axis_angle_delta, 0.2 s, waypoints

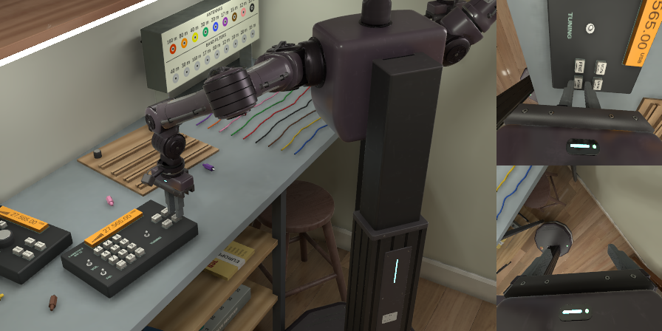R 326 -394 329, 0 0 -100, 0 -100 0, 110. L 84 531 70, 0 1 -100, 84 54 0, 20. Base. Camera -1244 736 1038, 81 -25 -53, -31 -95 -3

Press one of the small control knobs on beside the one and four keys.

right position: 0.0 -0.1 0.0
left position: 1.3 0.4 1.1; rotation: 0.17 0.92 -0.36 0.3; gripper: 3.9
base: 0.0 0.0 0.0
